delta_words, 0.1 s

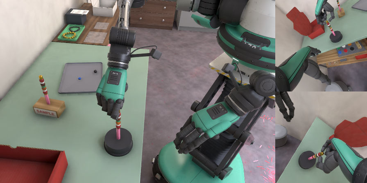R -37 464 455, 0 100 1, -20 1 -98, 9, tips 18 30 106, 18 64 108, 7 44 74, -10 40 66, -21 40 59. L 187 471 371, -1 100 0, 97 1 23, 96, tips 15 12 123, 21 -106 124, 4 -106 125, -13 -107 122, -28 -104 102. Camera 617, 3 64 77, 100 -5 0

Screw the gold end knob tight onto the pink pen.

R left 1 near 2 ccw 23 open 1t500500500i500500500m500500500r500500500l500500500 L right 0
